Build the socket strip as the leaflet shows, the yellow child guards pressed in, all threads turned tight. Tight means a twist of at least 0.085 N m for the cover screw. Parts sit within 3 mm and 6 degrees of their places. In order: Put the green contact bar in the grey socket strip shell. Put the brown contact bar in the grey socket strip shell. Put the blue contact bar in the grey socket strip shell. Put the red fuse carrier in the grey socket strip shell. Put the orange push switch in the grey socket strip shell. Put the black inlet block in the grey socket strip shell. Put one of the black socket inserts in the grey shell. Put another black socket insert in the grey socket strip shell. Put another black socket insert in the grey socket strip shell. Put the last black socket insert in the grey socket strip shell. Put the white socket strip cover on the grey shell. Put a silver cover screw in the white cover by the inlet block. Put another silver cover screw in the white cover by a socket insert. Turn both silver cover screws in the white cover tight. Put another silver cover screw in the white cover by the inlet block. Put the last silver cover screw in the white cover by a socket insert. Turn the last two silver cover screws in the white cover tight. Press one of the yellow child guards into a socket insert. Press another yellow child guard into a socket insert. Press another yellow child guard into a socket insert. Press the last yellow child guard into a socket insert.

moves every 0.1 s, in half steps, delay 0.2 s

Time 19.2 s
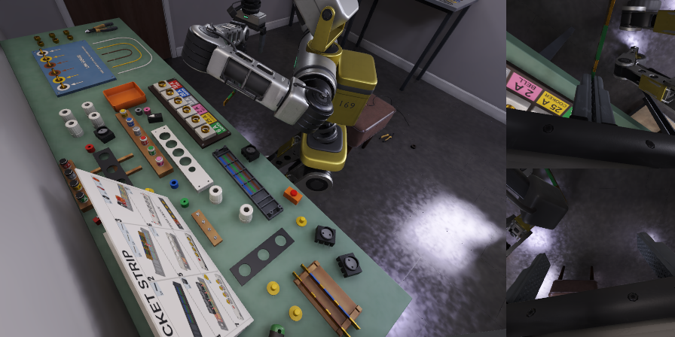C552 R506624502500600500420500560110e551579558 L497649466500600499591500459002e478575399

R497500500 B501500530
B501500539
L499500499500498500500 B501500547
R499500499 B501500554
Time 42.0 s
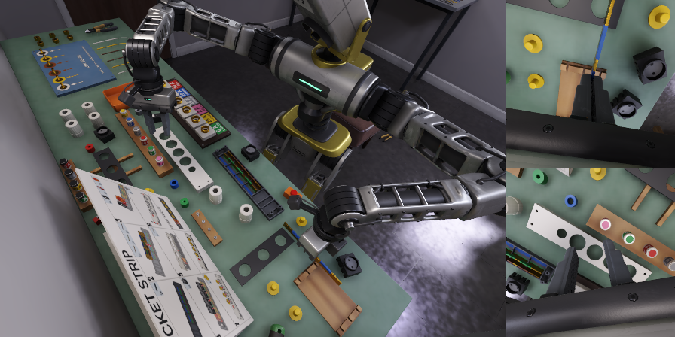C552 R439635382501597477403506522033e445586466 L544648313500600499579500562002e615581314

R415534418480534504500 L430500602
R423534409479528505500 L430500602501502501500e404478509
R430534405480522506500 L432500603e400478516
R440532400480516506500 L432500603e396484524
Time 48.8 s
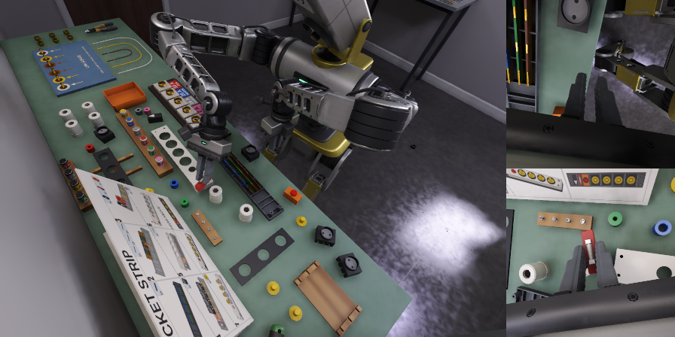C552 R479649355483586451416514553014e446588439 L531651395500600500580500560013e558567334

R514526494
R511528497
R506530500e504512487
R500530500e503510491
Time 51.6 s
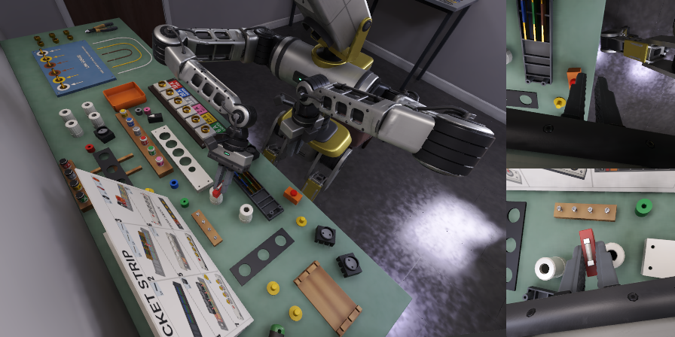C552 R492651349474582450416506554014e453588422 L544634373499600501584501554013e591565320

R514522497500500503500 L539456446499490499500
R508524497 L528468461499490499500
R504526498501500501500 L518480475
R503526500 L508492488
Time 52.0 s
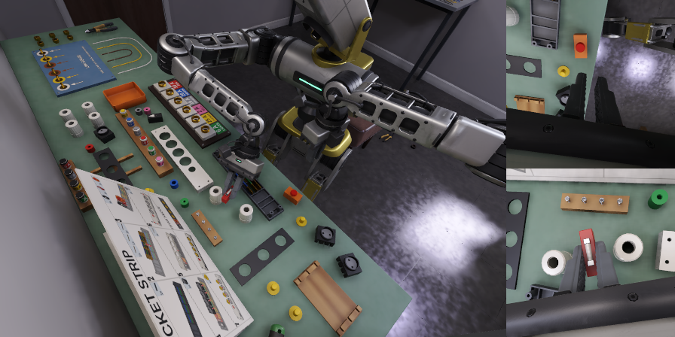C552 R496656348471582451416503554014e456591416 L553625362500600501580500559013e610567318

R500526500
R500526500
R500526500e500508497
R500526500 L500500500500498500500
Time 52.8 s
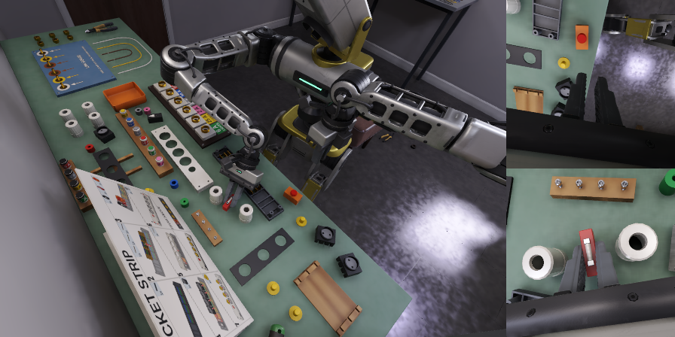C552 R496667348471582451416502554014e457597413 L554624360500600500579500561013e612568318

R499520501
R499512501
hold
hold
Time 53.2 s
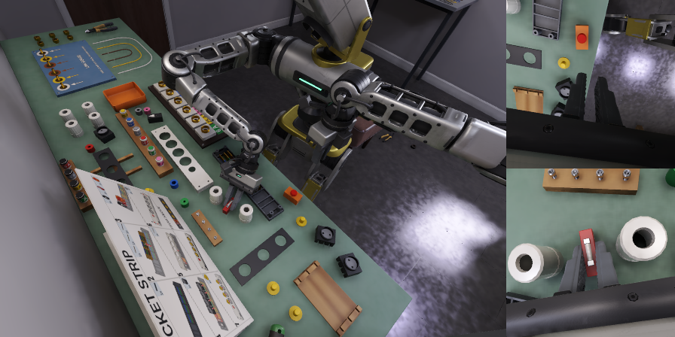C552 R496671348471582451416502554014e457600413 L554624360500600500579500561013e612568318

R500502500500500500513 L502500483
L506500464
L513500441
R500498500 L517500426e555530502
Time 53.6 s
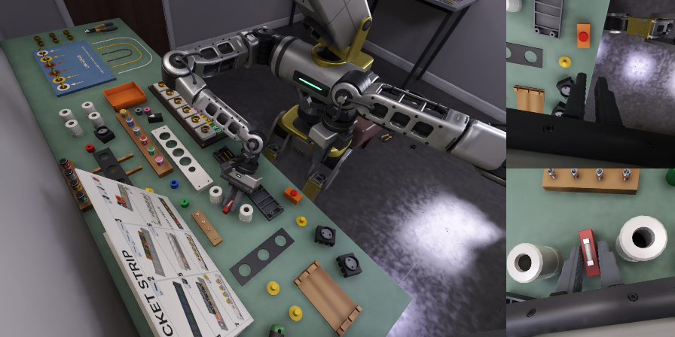C552 R497671348471582451416502554027e457600413 L555624357500600500579500561013e615570318

R500482500 L517500420
R500460500 L516500427
R500434500500498500500e497454509 L514500444
R501420499501492499500e491444519 L507500463
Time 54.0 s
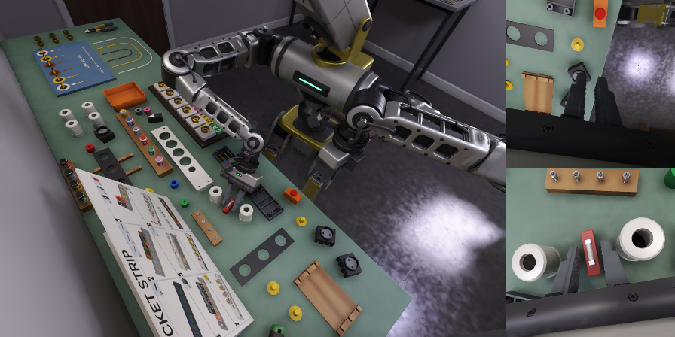C552 R496667348471582451416502554027e457597414 L558624341500600501579499561013e626576318

R504432498513468495500e481450535 L502500483
R504456498521446492539e479462543 L501500496
R506476497524434492500
R507488498527430495500
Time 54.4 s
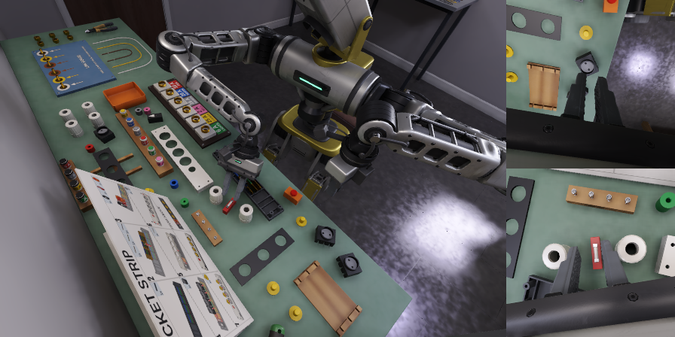C552 R497653348484587453406501534029e454587420 L559624336500600500579499561013e628578318

R504496501528428499500
R503500503527428503500
R502504504527428506500
R500504503526428510500
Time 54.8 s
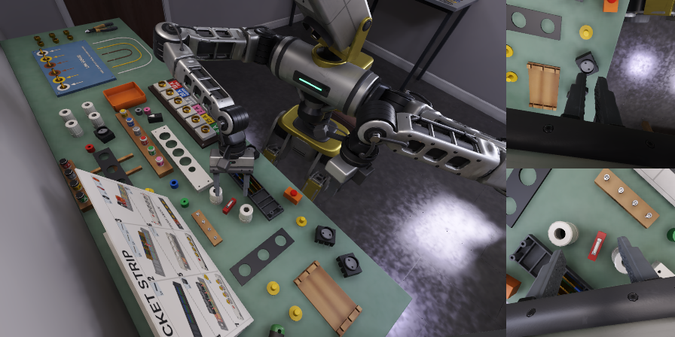C552 R498651348506595469401501483066e453586422 L559624336500600500579500561013e628578318

R497506503523428513500
R496512504522430515500
R494526503519432518500e527502462
R494536500516440518500
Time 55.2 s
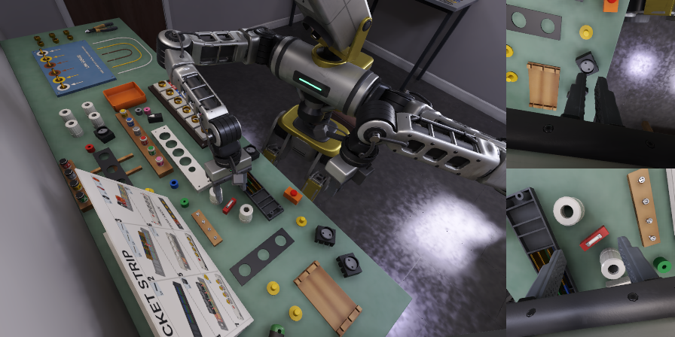C552 R498653348508599491423501436066e457588415 L559624336500600500579500561013e628578318

R494538500509462514500
R497536500503484506500
R499522501
hold
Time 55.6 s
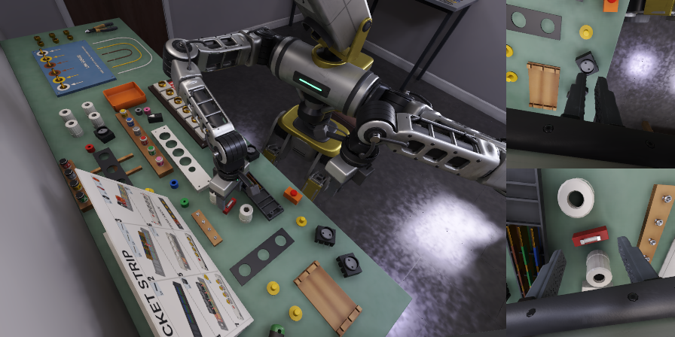C552 R497661349500600501446501416066e461590409 L559624336500600500579500561013e628578318

R500500500 L500500500
hold
R500502500
R500516500500498500500
R503532500
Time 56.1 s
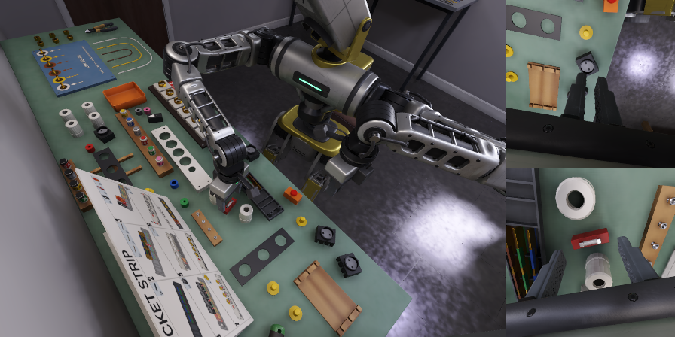C552 R497662349500600500446500416066e461591409 L559624336500600500579500561013e628578318

R503538500
R500534500
R500522500
hold
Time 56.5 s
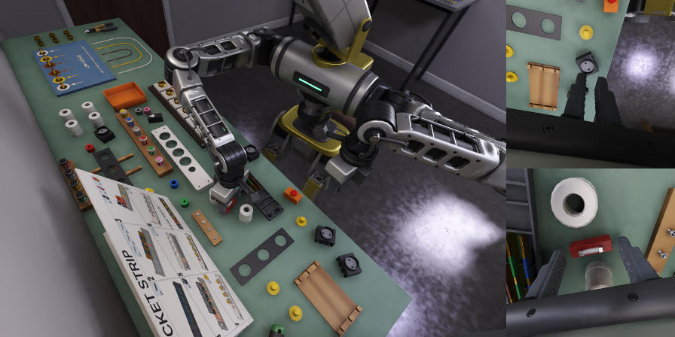C552 R497669349500600500446501416066e461595409 L559624336500600500579500561013e628578318

hold
R500500500500500500480
hold
hold
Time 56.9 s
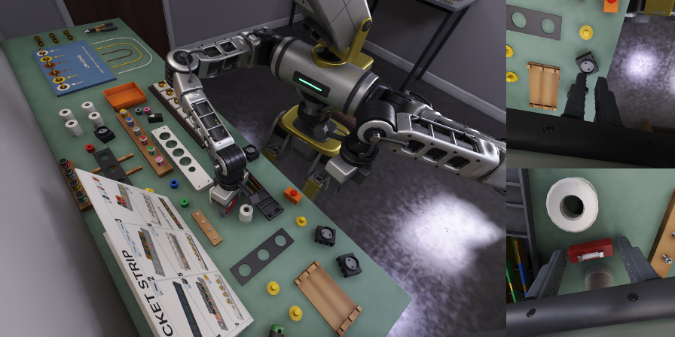C552 R497670349500600500446501416051e461596408 L559624336500600500579500561013e628578318

hold
R500500500500500500494
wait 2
R500480500
R500460500
R500436500e500458506
R507420501500504500500
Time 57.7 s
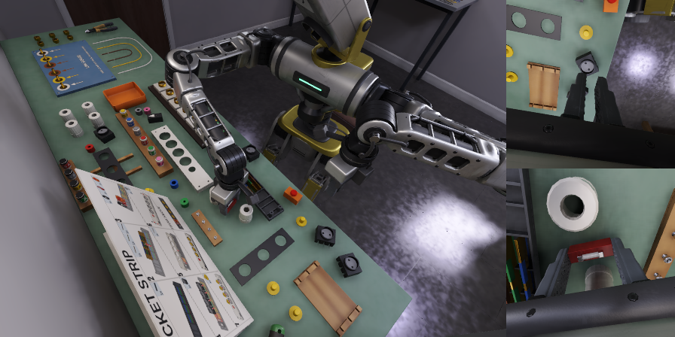C552 R497667349500600500446500416051e461594409 L559624336500600500579500561013e628578318

R536424506500514500500
R566444512500524500500
R588470514501532501500
R595492515500536500500
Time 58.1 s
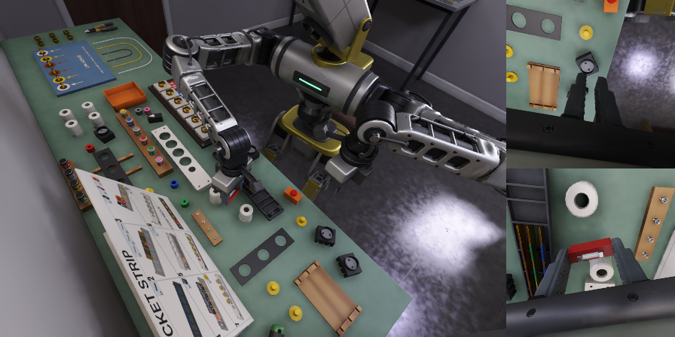C552 R502652349500600500440500420051e463585408 L559624336500600500579500561013e628578318

R584512515500530500500
R563524512500524500500e530498473
R538538506501516499500
R521546503500508497500
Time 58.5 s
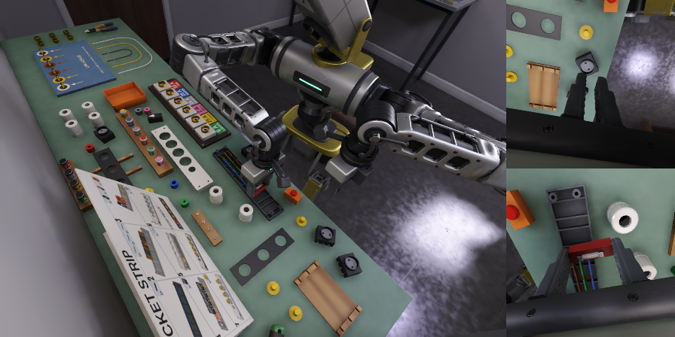C552 R520651353499600500424500435051e470583401 L559624336500600500579500561013e628578318

R509544503
R501536501
R500520500
hold
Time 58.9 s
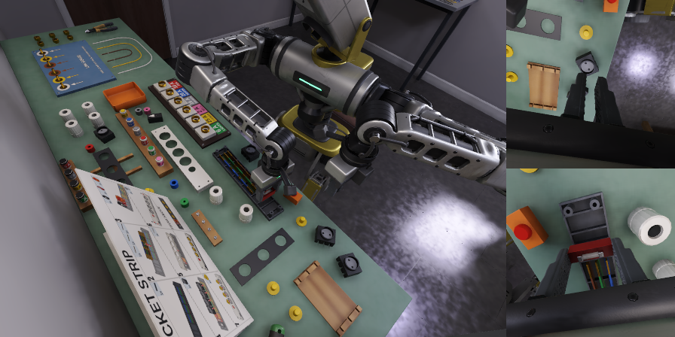C552 R525660353501600500420501440051e472587399 L559624336500600500579500561013e628578318

hold
R500500500
R500504500493500496500
R500508500485500489500
R500510500481498485500
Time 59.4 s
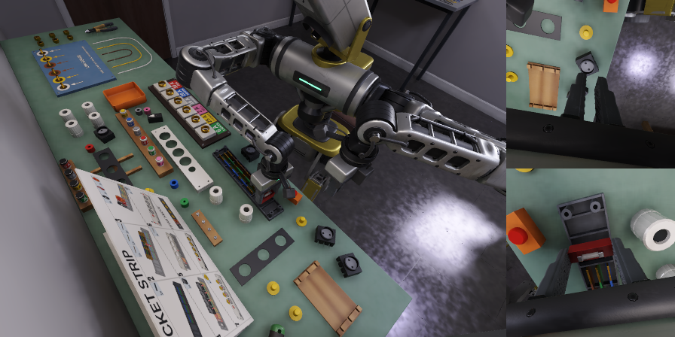C552 R525662353501600500420501440051e471588400 L559624336500600500579500561013e628578318

R500510500483498486500
R500510500487500491500
R500510500488500492500e482506516
R500510500491500492500e488502513
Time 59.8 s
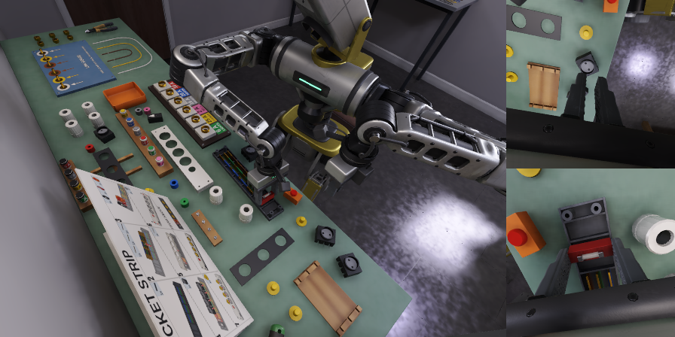C552 R525664353510599487421500439051e465591405 L559624336500600500579500561013e628578318

R500510500494500495500e493504507
R500508500e499504501
R499504501e500502500
R497502503503500503500e503502497
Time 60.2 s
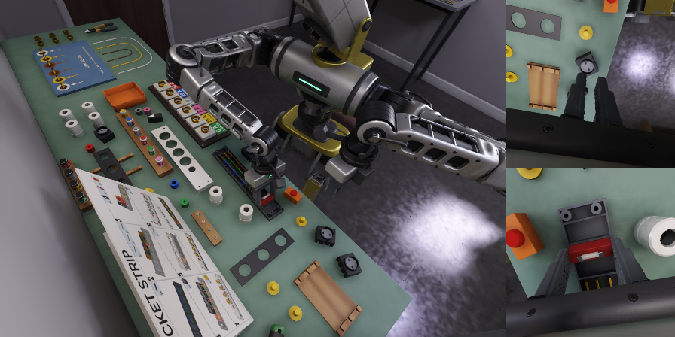C552 R525666353515597482421500439051e463592407 L559624336500600500579500561013e628578318

R499502501513500509500
R501504499522500518500
R503504497525500520500
R503502497522500518500
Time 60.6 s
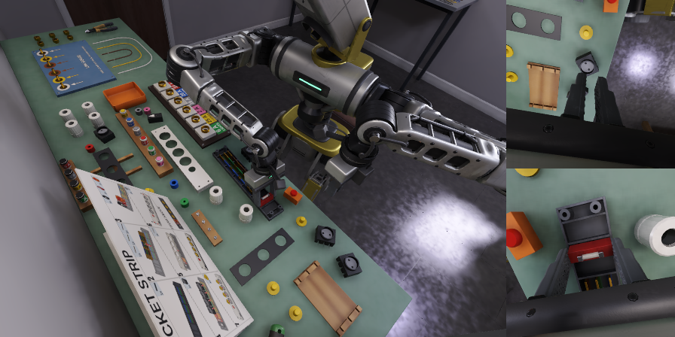C552 R524667354510599488421501439051e467591403 L559624336500600500579500561013e628578318

R501502499513500509500
R501506499
R500510500
R500508500
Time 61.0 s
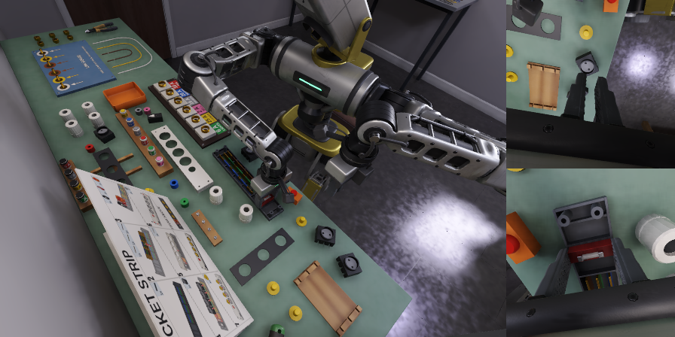C552 R525668353500600501421500439051e473591398 L559624336500600500579500561013e628578318

R500504500
hold
hold
R500502500500500500511
hold
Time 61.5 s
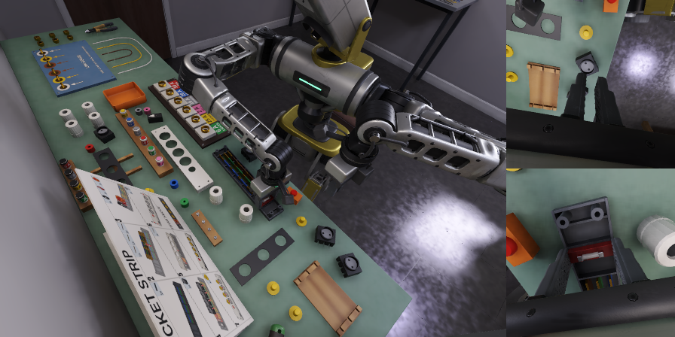C552 R525669353500600501421501439051e473592398 L559624336500600500579500561013e628578318

hold
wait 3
R500494500 L497504503500506500540
R500474500 L493516513501522501540
R496452502500504500500 L485528525504540504540
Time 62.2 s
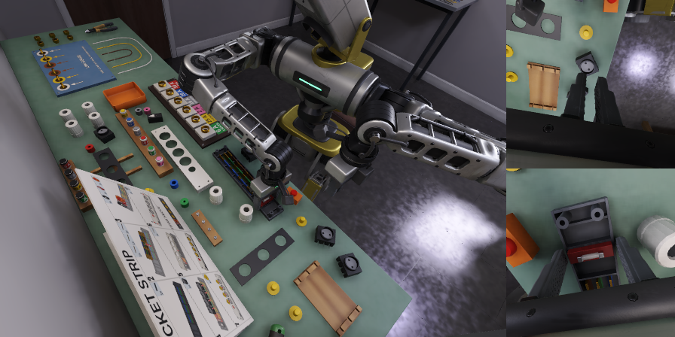C552 R525669353500600501421500439062e473592398 L559624336500600500580500560013e628578318

R485432510500514500500e488454519 L480540536507556504514
R468428525500530500504 L477546542509566503500
R445448547497554500500 L478550545509570503500e463506487
R429472562496570499500 L478550545509570503500
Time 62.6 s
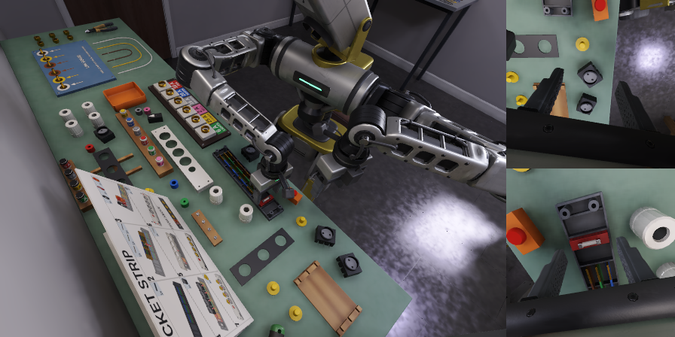C552 R523658355500600500416500445063e469583403 L556631342499600504595500531066e623581316

R420488568496578499500 L480550545508570500500
R419496567497578500500 L480552542510570498500
R419500567497578500500e451486594 L480556542508568497500
R418500568497580500500e458488598 L483558539507564498500
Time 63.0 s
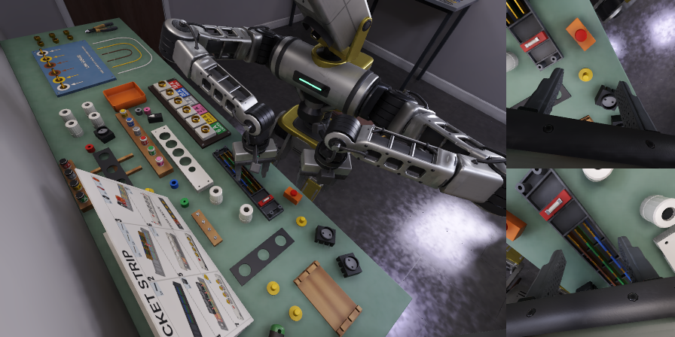C552 R507652368500600497400500494066e456578421 L552641351503599511598500479066e613584313

R418500568497580500500 L487556532506552497500
R419500567497578503500 L490552523504538498500
R419500567497578503500 L492544512503524500500
R418500568497578503500 L497532506
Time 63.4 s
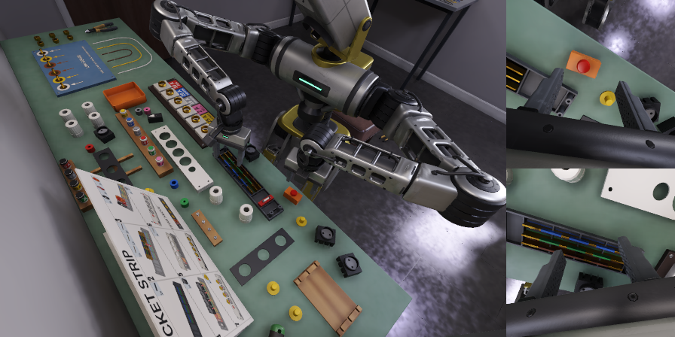C552 R489652382497600495414500551066e447577443 L548654359510599513580499440066e600589311

R418500571499578504500e495508602 L500516503500502500500
R418500568499578504500
R419498569500578503500
R418500571502578504500
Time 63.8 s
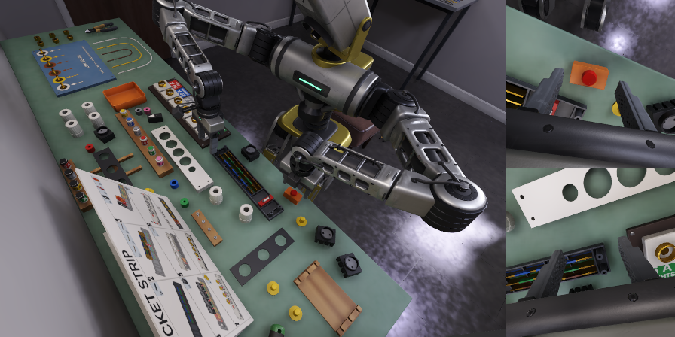C552 R472652397492600496456500590066e446580466 L547659360511598513575500434066e598592311

R418500571502578504500
R418498568500578506500
R419498569503578506500
R419500569503578506500
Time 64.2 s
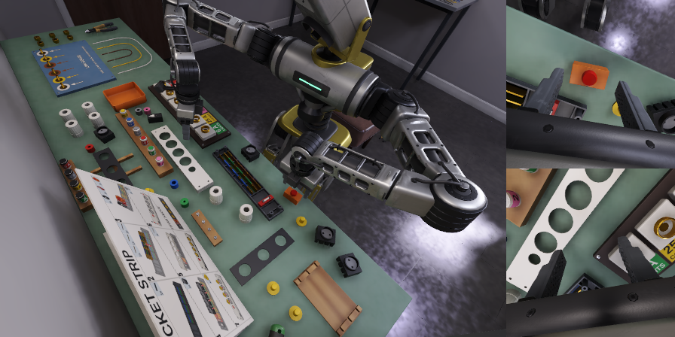C552 R454652412489599501513500599066e449588484 L547659360511598513575500434066e598592311

R419500569503578506500
R420502571503578503500
R422506569503576503500
R430514563504570504500
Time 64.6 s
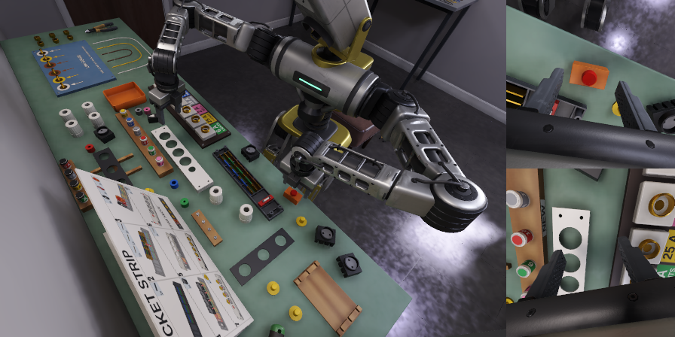C552 R437651428489599510566500575066e453595495 L547659360511599513575500434066e598592311

R444526552503556503500
R459536535503540503500
R477540519501522501500
R492532506
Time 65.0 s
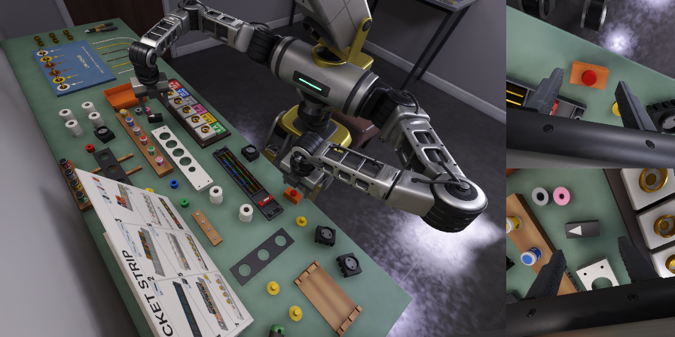C552 R423656440494599516593500536066e455597498 L547659360511599513575500434066e598592311

R499518501500500500500
hold
R500500497500500500500
hold
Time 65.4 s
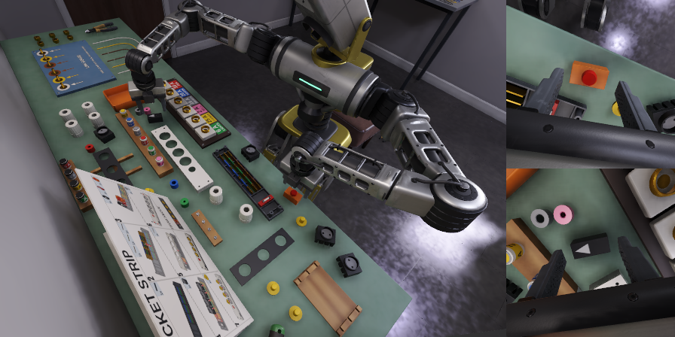C552 R421661442495598517595500530066e455598498 L547659360511599513575500434066e598592311

hold
L501520501e493502502
L501540501
L501546501
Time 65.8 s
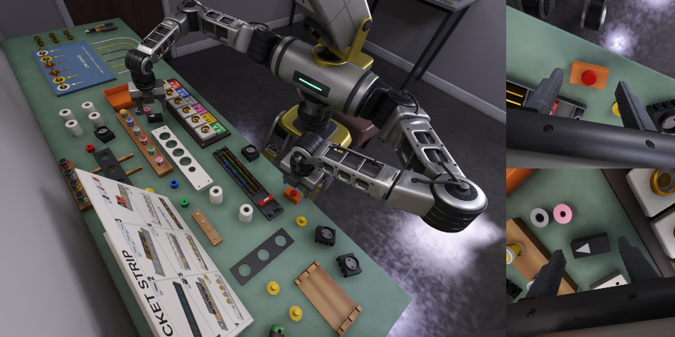C552 R421661442495598517595500530066e455597497 L547660360511599513575500434066e598592311

L501540501
L500524500
hold
hold
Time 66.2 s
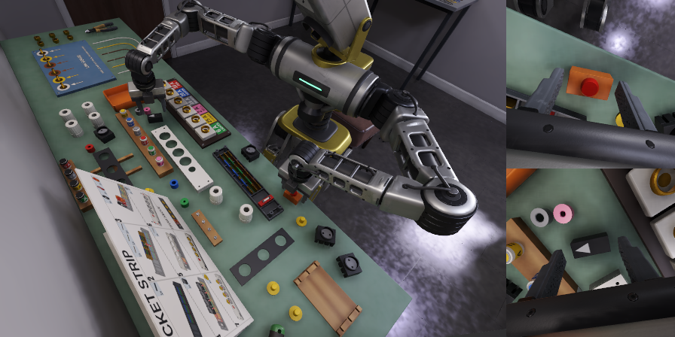C552 R421661442495598517595500530066e455597497 L548669361512598513575500434066e596596311

L499500501500500500480
hold
L500500500
hold
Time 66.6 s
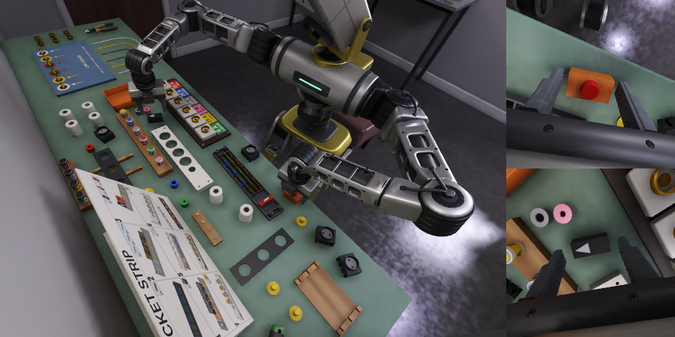C552 R421661442495598517595500530066e455597497 L548669361511598513575500434052e596596311

hold
L500498500500500500494
hold
L500500500
hold
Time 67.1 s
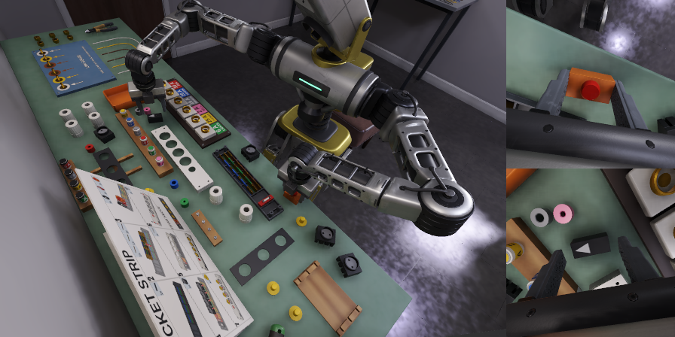C552 R421661442495598517595500530066e455597497 L548669361511599513575500434052e596596311

L500496500
L500478500
L500456500
L496430499500494500500
L489414500500484500500
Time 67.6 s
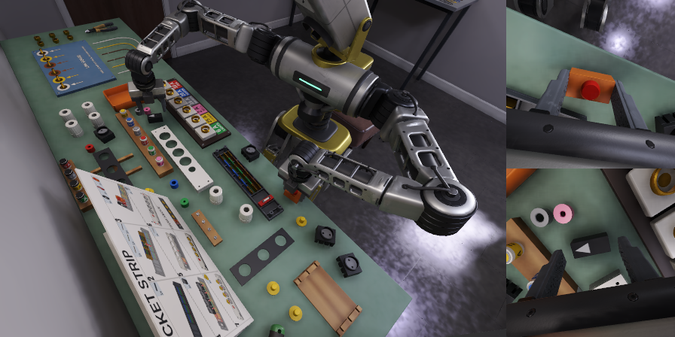C552 R421661442495598517595500530066e455597497 L548664361511599513575500434052e597594311

L472430501500460500500e497458506
L455456499501436499500e486468506
L445478498501422499500e479480505
L445490498500420500500
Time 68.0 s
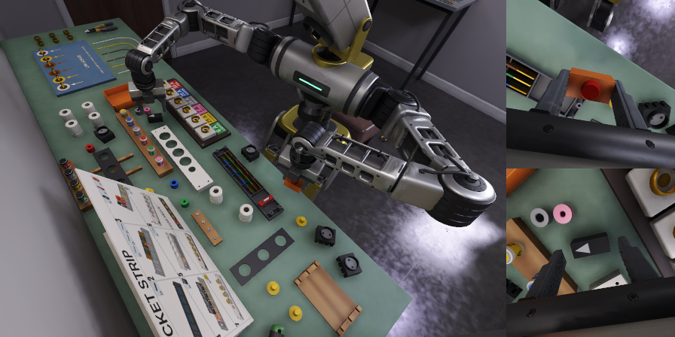C552 R421661442495598517595500530066e455597497 L542650360507598516591500458052e597586312

L445498498499420501500
L443504496500420500500
L443510496500420500500e469490507
L447520495500422500500e469492507
